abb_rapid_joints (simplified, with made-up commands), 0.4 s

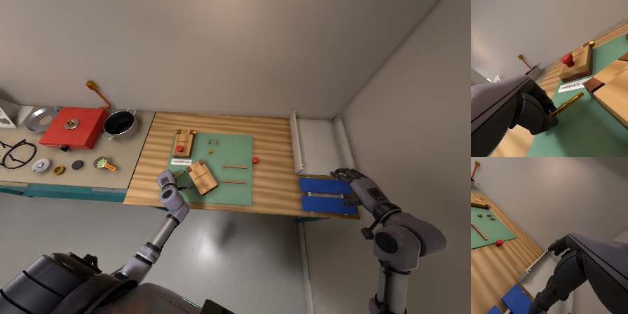R joints 2 34 126 52 -65 -12, 500 -276 1148, 28 19 -94, 77 54 34, 96, tips 15 -12 123, 26 105 124, 5 106 125, -16 106 122, -40 102 103. L joints -24 10 97 -49 -54 85, 333 438 907, 16 26 -95, -53 -79 -31, 5, tips 15 -35 124, 21 -54 126, 5 -55 125, -12 -43 56, -28 -40 51. Torso joints 708. Base. Camera 217 24 1720, 40 17 -90, 38 -92 0
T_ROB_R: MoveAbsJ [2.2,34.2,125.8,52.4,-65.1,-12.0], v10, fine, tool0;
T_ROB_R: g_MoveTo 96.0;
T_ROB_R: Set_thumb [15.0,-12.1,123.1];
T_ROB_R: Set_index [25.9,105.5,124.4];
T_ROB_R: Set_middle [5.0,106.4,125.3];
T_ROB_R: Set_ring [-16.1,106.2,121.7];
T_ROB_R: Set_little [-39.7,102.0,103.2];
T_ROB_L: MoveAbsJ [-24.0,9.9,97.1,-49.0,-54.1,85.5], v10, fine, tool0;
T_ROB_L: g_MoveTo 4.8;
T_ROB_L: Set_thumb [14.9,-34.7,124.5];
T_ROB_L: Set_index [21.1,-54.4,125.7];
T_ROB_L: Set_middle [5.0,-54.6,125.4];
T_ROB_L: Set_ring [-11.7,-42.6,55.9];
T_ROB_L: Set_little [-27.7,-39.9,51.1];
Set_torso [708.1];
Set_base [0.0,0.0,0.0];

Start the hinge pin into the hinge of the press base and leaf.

T_ROB_R: Set_thumb [15.0,-12.0,123.1];
T_ROB_R: Set_index [25.9,105.4,124.4];
T_ROB_R: Set_ring [-16.1,106.2,121.8];
T_ROB_L: MoveAbsJ [-22.3,8.4,96.1,-50.3,-55.9,83.7], v20, fine, tool0;
T_ROB_L: g_MoveTo 0.0;
T_ROB_L: Set_thumb [16.1,-47.4,120.6];
T_ROB_L: Set_index [20.1,-46.7,122.9];
T_ROB_L: Set_middle [5.0,-49.2,122.9];
T_ROB_L: Set_ring [-11.6,-42.6,55.9];
T_ROB_L: Set_little [-27.3,-39.1,51.6];
Set_base [0.0,0.1,0.0];
